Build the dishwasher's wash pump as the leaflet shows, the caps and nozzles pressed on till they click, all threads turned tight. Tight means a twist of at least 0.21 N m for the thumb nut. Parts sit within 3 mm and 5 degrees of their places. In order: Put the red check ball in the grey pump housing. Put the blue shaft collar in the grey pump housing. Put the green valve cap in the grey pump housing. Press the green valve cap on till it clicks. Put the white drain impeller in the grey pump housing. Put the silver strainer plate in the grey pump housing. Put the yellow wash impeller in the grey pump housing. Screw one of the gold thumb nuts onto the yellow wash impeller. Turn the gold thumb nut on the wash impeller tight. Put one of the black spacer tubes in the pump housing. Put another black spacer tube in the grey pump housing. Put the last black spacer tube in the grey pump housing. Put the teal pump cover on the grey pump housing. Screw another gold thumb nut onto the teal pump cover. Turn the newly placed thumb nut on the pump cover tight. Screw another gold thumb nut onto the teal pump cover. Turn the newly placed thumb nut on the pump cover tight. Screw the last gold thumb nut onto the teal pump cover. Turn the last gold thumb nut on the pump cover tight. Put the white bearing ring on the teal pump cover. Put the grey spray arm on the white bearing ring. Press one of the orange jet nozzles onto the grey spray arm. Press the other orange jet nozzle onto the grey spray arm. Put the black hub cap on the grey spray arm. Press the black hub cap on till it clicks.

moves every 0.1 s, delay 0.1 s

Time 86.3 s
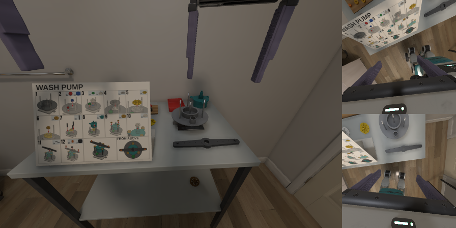C531 R528517314500600500597500477128e559480252 L430509298500600500597500477128e398477240 E513531

hold
R500498500 L500498500
R500494500e500494500 L500494500e500494500
R500488500e501486500 L500488500e500487500
R500482500e501481500 L500482500e500481500
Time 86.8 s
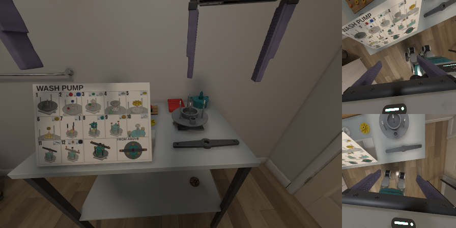C531 R528517314500600500597500477128e559481252 L430508298500600500597500477128e399478240 E513531

R500477500e499480501 L500477500e501479500
R500474500e497480501 L500474500e502478501
R500475500e497480501 L500476500e502478501
R500479500e499480500 L500478500e501479500
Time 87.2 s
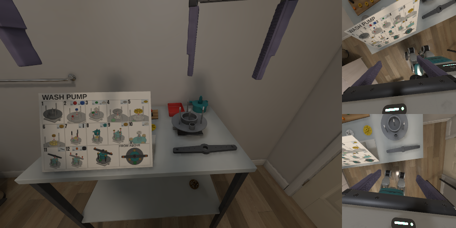C531 R528516314500600500597500477128e558481252 L430507298500600500597500477128e399478240 E513531

R500480500e500480500 L500480500e500480500
R500481500e501480500 L500481500e499480500
R500481500e501480500 L500481500e499480500
R500480500e500480500 L500480500e500480500
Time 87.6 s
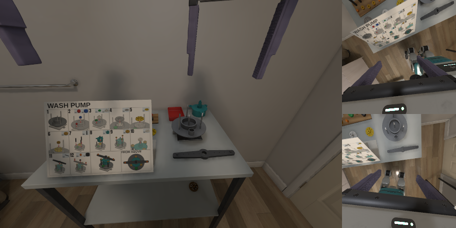C531 R528516314500600500597500477128e558481253 L430507298500600500597500477128e399478240 E513531

R500479500e499480500 L500480500e500480500
R499480500e499480500 L500480500e500480500
R500481500e500480500 L500481500e499480500
R500481500e501480500 L500481500e500480500
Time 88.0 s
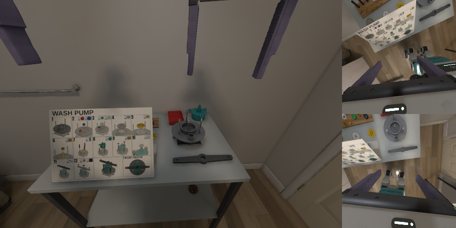C531 R528516314500600500597500477128e558481253 L430507298500600500597500477128e399478240 E513531

R500481500e501480500 L500481500e499480500
R500481500e500480500 L500480500e500480500
R500481500e501480500 L500481500e499480499
R500485500e503478498 L500485500e497481499
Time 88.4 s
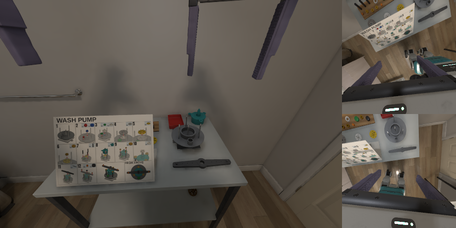C531 R528516314500600500597500477128e558481253 L430507298500600500597500477128e399478240 E513531

R500491500e503483498 L500491500e497487499
hold
hold
hold
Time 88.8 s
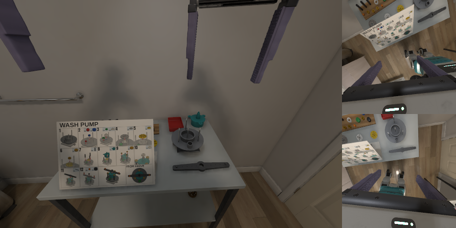C531 R528518314500600500597500477128e559479252 L430509298500600500597500477128e398477240 E513531

hold
hold
B506500502
B519500507
B534500512
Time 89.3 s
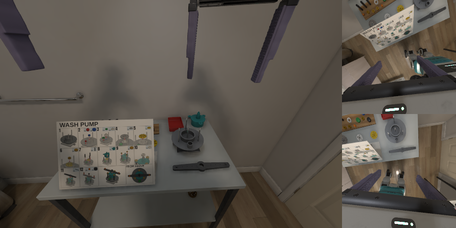C530 R528517314500600500597500477128e559480253 L431509298500600500597500477128e399477241 E513531

B547501517
B554501519
B554501519
B547501516
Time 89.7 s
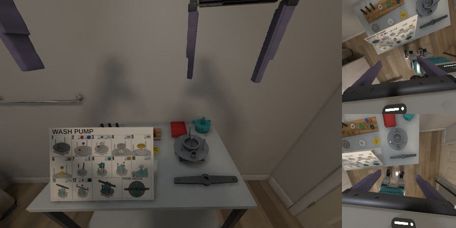C531 R528517314500600500597500477128e559479252 L431509298500600500597500477128e398477240 E513531

B535501513
B518500507
B504500499
B498500488
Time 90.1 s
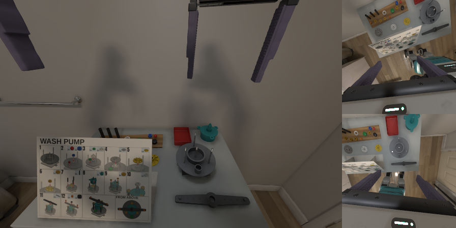C531 R528518314500600499597500477128e559479251 L430509298500600499597500477128e398477239 E513531

B498500476
B500500463
R502501502 B501500452
R502500500 L501500501 B501500443
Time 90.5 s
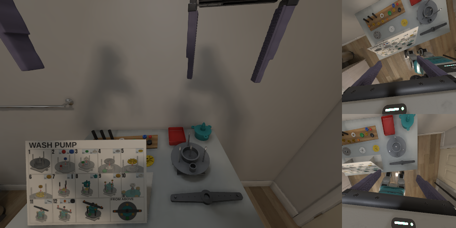C531 R528517314500600500597500477128e559480252 L431509298500600500597500477128e399477240 E513531

B500500435
B500500429
L501500500 B500500425
B500500424
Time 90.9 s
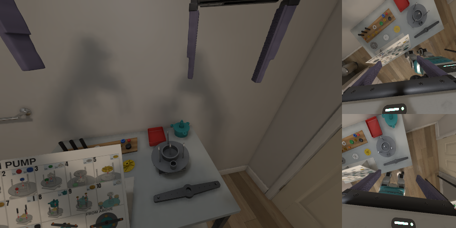C531 R528517314500600500597500477128e559479252 L431509298500600500597500477128e399477240 E513531

R501500500 B500500425
B500500428
B500500433
B500500440
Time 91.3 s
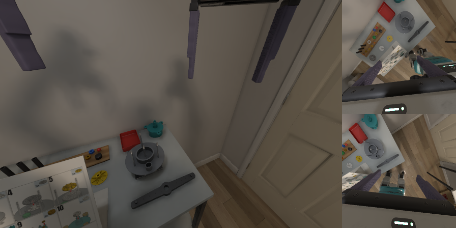C531 R528517314500600500597500477128e559479252 L431509298500600500597500477128e399477240 E513531

R499500500 B500500450
B500500460
B500500472
R499500500 L499500500 B500500485
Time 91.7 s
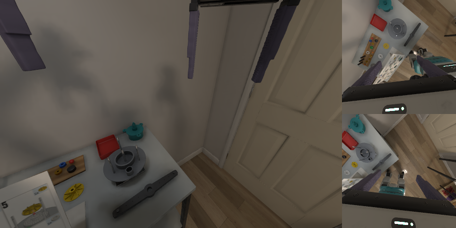C531 R528517314500600500597500477128e559479252 L431509298500600500597500477128e399477240 E513531

R498500500 L498500499
hold
hold
hold
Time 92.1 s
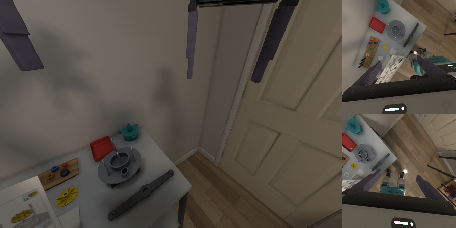C531 R528517314500600500597500477128e559480252 L430509298500600500597500477128e399477240 E513531

hold
E507505
E528522
E556544
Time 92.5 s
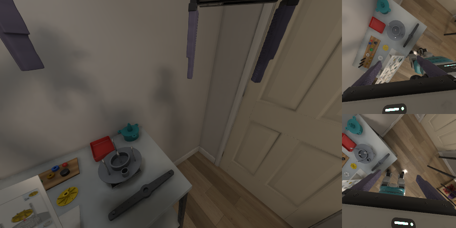C531 R528517314500600500597500477128e559479252 L431509298500600500597500477128e398477240 E513531

E577560
E578560
E556543
hold
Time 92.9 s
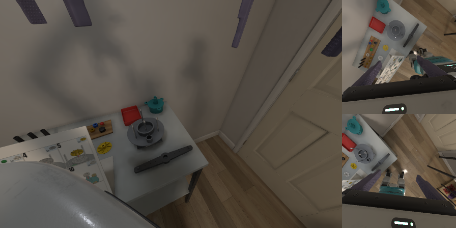C543 R551512304500600500588500452128e564474237 L453504315500600500587500452128e406472269 E529543

hold
hold
hold
hold
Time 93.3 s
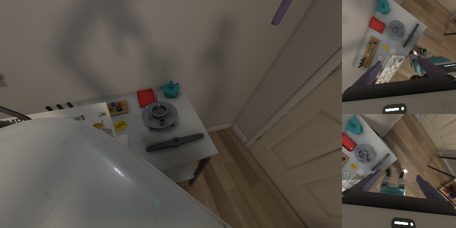C548 R558511300500600500582500443128e564473231 L462502321500600500582500443128e411470279 E535548

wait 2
L498500501
L494501503501499499500
L487502507501497498500
L478504511501496498500e486507496
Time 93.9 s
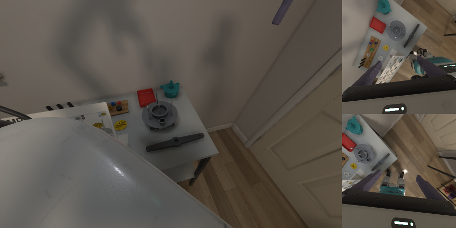C548 R558511300500600500582500443128e564473231 L460502322501600501583500444128e410471279 E535548

L471507514502495498500e482510494
L465510516502495497500e477514494
L458515518502495496500e473519495
L454521519501494496500e471523495
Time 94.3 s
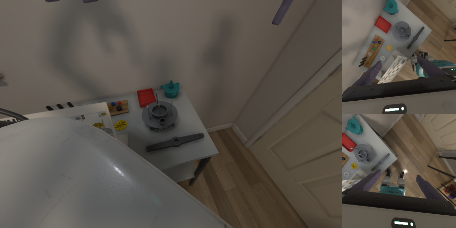C548 R558511300500600500582500443128e564473231 L447506328505600503586497450128e402475277 E535548

L452527519501494496500e470528497
L453534519500496497500e470532499
L456542518499498497500e472535501
L461548518498499497500
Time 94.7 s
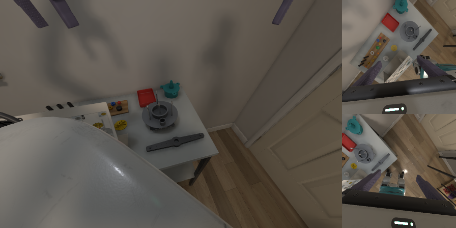C548 R558511300500600500582500443128e564473231 L427519336512599504589491456128e389488276 E535548

L468554517498502498500
L476558516498505499500
L486559516498507500500e486542515
L495558516498509501500e491541520
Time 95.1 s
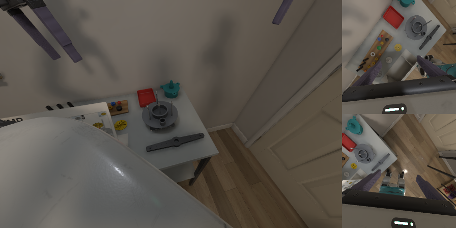C548 R558510300500600500582500443128e564473231 L414543344516599500587486453128e379505279 E535548

L504555516498512502500e497537523
L512551515499514503500e501533523
L517545515500515504500e504530523
L520538515502515504500e507526524
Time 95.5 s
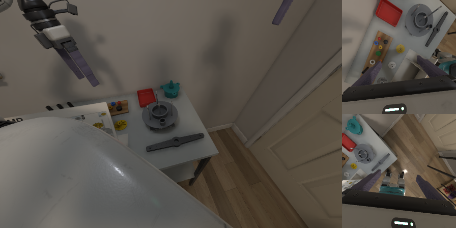C548 R558511300500600500582500443128e564473231 L417566350513599495577486437128e377522288 E535548

L522532514502515504500e509521523
L522526513503515504500e510515522
L521521512503514504500e510512519
L519515510503512504500
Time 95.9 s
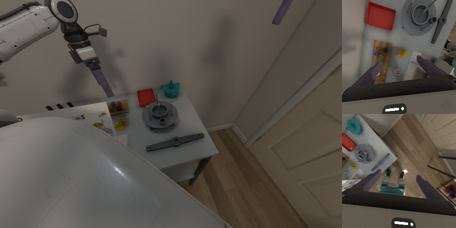C548 R558511300500600500582500443128e564473231 L426580356506600496561493421128e380531298 E535548

L516511508503510504500
L512508507503508503500
L508505505502505502500
L504502502501503501500
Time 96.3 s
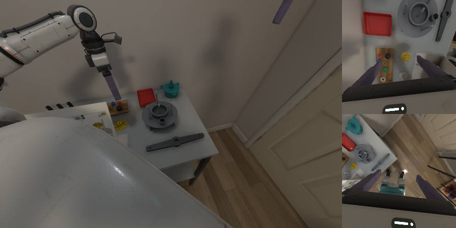C548 R558510300500600500582500443128e564473231 L432584360500600499549499413128e384534305 E535548

L502501501
hold
L500500500
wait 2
L499499502
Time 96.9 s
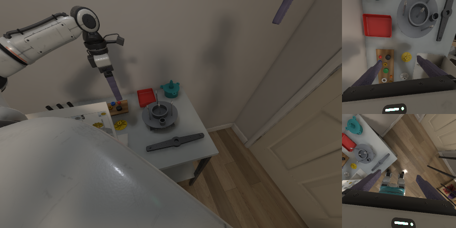C548 R558510300500600500582500443128e564473231 L433585360500600500548500412128e385534306 E535548

L496501505500500500460
L492510510500500500460
L488520516500499500460
L483531523
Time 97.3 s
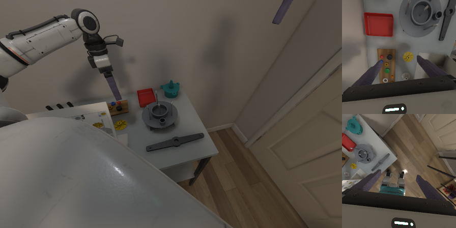C548 R558510300500600500582500443128e564473231 L431587364500600500548500412127e385534306 E535548

L480540528501500500460
L477546531501500500460
L477548532501500500460
L479544529501500500477
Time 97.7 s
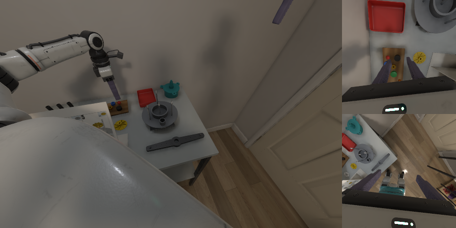C548 R558510300500600500582500443128e564473231 L422605376500600499548499413045e387537308 E535548

L482537525
L487527518
L492517512
L496508507
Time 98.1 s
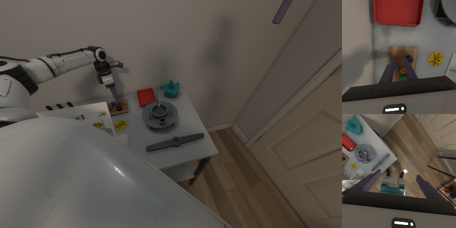C548 R558510300500600500582500443128e564473231 L415619385501600500548499412032e392541314 E535548

L498503503
hold
hold
L500500500
L499503501
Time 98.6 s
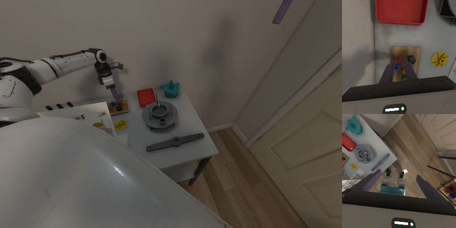C548 R558510300500600500582500443128e564473231 L414621386500600500548500412032e393542315 E535548

L498506501
L499511501
L500514500
L500513500
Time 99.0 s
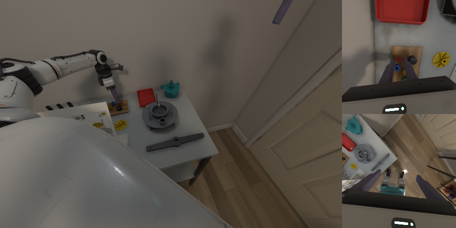C548 R558510300500600500582500443128e564473231 L414623387500600500548500412032e394543315 E535548

L500509500
L500505500
hold
hold
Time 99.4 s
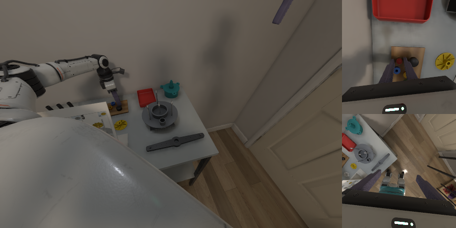C548 R558510300500600500582500443128e564473231 L414628387500600500548500412032e395544315 E535548

L500500500500500500483
hold
hold
L500501500
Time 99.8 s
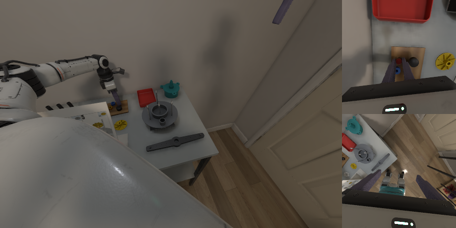C548 R558510300500600500582500443128e564473231 L414628387500600500548500412021e395544315 E535548

hold
L500501500500500500494
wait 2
L500495500
L501489499
L505477497
L509466494
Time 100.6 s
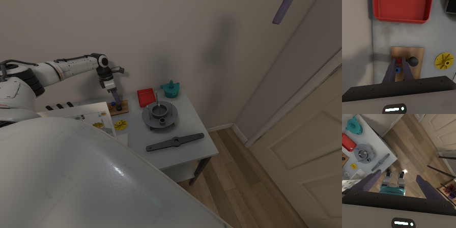C548 R558510300500600500582500443128e564473231 L414626386500600500548500412021e394544315 E535548

L517457488
L526453482
L534453478
L539455474
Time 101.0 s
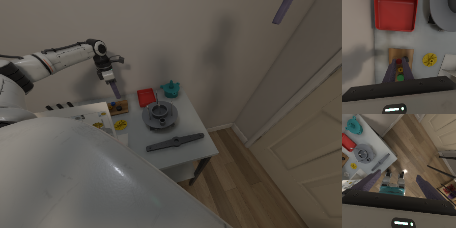C548 R558510300500600500582500443128e564473231 L421608382500600501548501412021e391539312 E535548

L543459471
L546464469
L549470467e512500513
L552475466498499500500e515499516
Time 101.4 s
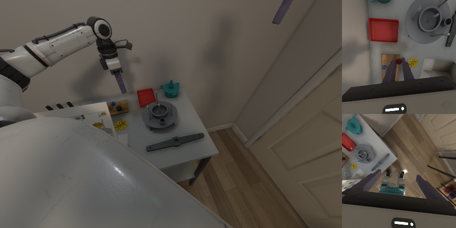C548 R558510300500600500582500443128e564473231 L439590370500600501548501413021e391538313 E535548

L554482465
L555489464
L554500464
L552511466
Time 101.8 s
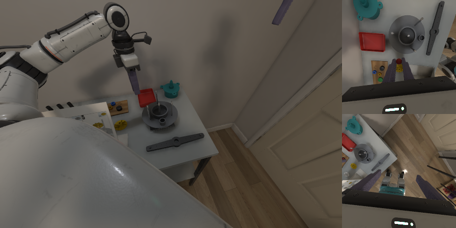C548 R558511300500600500582500443128e564473231 L462582355499600501549501413021e400538320 E535548

L546524469
L539534474
L530540481500499499500
L521541486
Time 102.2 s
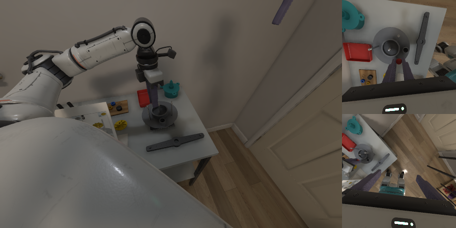C548 R558511300500600500582500443128e564473231 L482591341499600500549501413021e411544327 E535548

L513534492500500499500e504509501
L507524496
L503513499
L501506499
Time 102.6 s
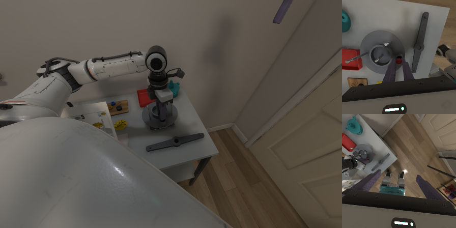C548 R558510300500600500582500443128e564473231 L488605337500600500550500413021e414548328 E535548

L500502500
hold
hold
hold
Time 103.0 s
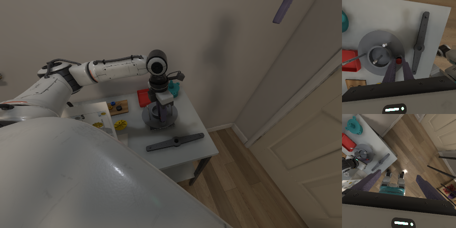C548 R558510300500600500582500443128e564473231 L489607337500600500550500413021e414548328 E535548

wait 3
L499502499
L499505499
L499507500
L499508500
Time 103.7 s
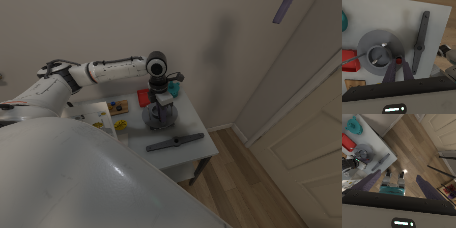C548 R558510300500600500582500443128e564473231 L488608337500600500550500413021e414549328 E535548

hold
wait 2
L500500500500500500512
hold
hold
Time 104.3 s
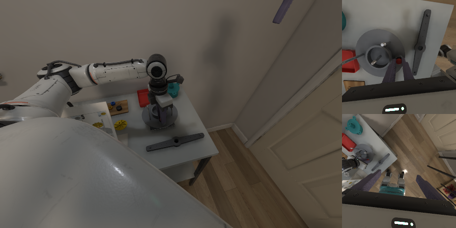C548 R558510300500600500582500443128e564473231 L488610337500600500550500413021e414549328 E535548

hold
hold
hold
hold
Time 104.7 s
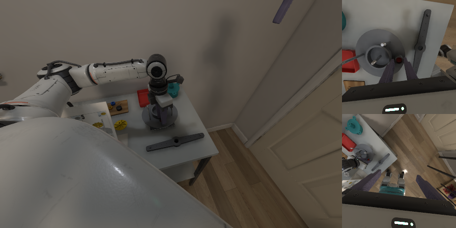C548 R558510300500600500582500443128e564473231 L488610337500600500550500413033e414549328 E535548

hold
Le498495500
Le498489501
Le499485502
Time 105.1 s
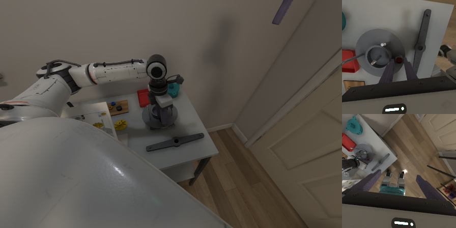C548 R558511300500600500582500443128e564473231 L488611337500600500550500413033e414549328 E535548

Le499484502
Le500483502
Le499485501
Le499484501
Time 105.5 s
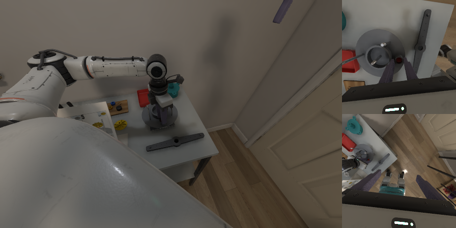C548 R558510300500600500582500443128e564473231 L488610337500600500550500413033e413541329 E535548

Le500486501
hold
hold
L500495500
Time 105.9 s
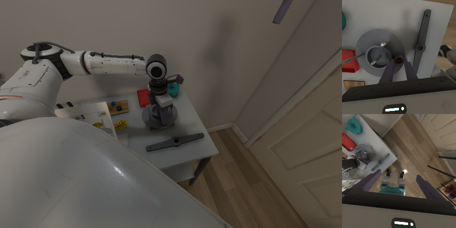C548 R558510300500600500582500443128e564473231 L488610337500600500550500413033e413537329 E535548

L500489501
L498479501
L496470502500499499500
L490462506501498499500
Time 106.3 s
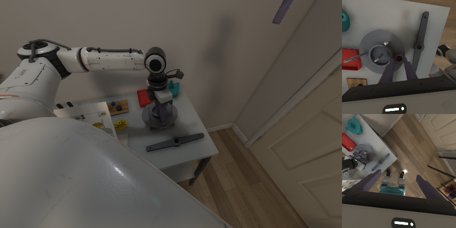C548 R558510300500600500582500443128e564473231 L487604337500600500550500413033e413535329 E535548

L483460510501497499505
L475465514500494499500
L467473519500492499500
L460483524501491499500
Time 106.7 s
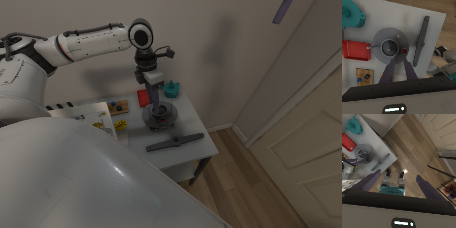C548 R558510300500600500582500443128e564473231 L479588342502600501556500417033e406532325 E535548

L454493527502490498500
L451502529502490498500
L450509529502489498500
L451514529502489499500
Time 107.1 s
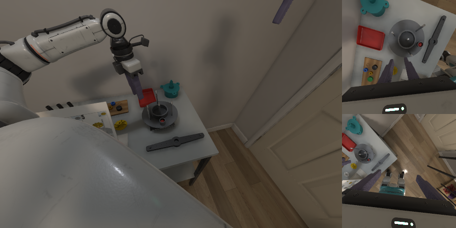C548 R558510300500600500582500443128e564473231 L459586354505600504568499426038e393534315 E535548

L452518529503489499500
L452522529503490499500
L453524528503490499500
L454527527503490499500
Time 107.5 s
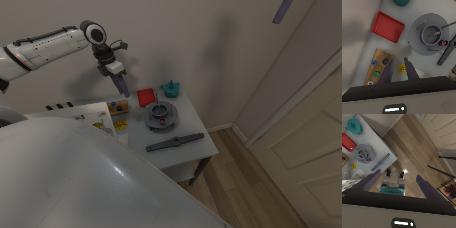C548 R558510300500600500582500443128e564473231 L437594367507599508579500438038e385535305 E535548

L455529527503490499500
L456530527503490498500
L458531525502491499500
L463529522502492499500
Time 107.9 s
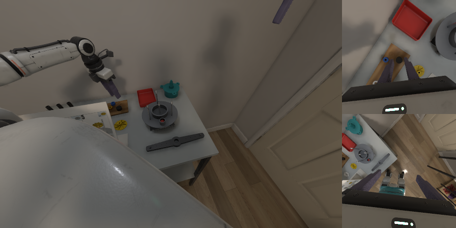C548 R558510300500600500582500443128e564473231 L418607378508599512587499451038e382536301 E535548

L470525518503493500500
L479519513502495500500
L487513509501497500500
L493508505501498500500
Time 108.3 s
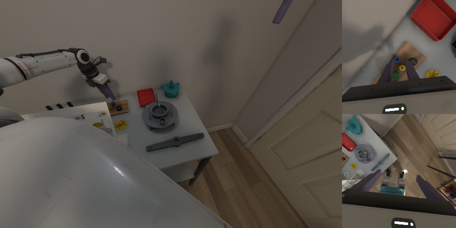C548 R558510300500600500582500443128e564473231 L406617385507599515591500459038e383536303 E535548

L497503502
hold
L500500501
hold
